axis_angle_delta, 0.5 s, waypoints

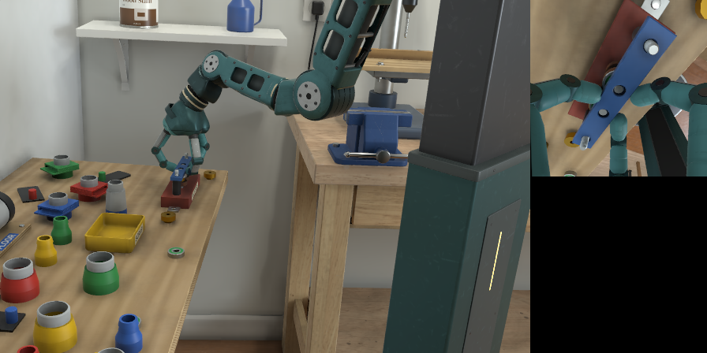R 501 65 55, 0 0 -100, -75 -67 0, 30, tips 0 -27 137, 19 11 136, -18 11 136. Base. Camera -500 880 501, 65 -69 -33, -72 -70 6

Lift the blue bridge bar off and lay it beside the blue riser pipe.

position: 0.2 0.4 4.3; rotation: -0.02 -0.07 1.00 0.6; gripper: 1.4; thumb: 0.0 0.4 -0.2; index: -0.3 -0.2 -0.2; middle: 0.3 -0.2 -0.2
base: 0.0 0.0 0.0
